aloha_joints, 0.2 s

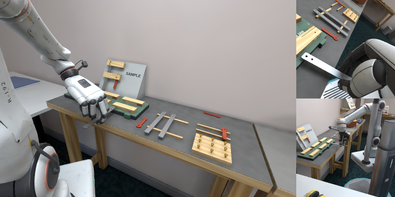R joints -84 -5 126 -62 103 109, 217 300 39, 4 2 -100, 69 -72 2, 13, tips 21 50 176, 34 85 178, 9 86 177, -15 61 80, -31 59 72. Torso joints 388. Base. Camera 216 -267 392, 35 84 -42, 93 -36 6
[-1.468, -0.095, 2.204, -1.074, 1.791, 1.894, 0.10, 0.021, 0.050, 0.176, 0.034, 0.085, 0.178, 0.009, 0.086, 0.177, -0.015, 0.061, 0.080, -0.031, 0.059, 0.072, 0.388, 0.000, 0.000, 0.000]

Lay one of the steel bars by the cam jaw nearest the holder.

[-1.465, -0.090, 2.201, -1.073, 1.790, 1.897, 0.00, 0.023, 0.086, 0.161, 0.030, 0.066, 0.171, 0.008, 0.068, 0.169, -0.014, 0.060, 0.079, -0.031, 0.059, 0.072, 0.388, 0.000, 0.000, 0.000]
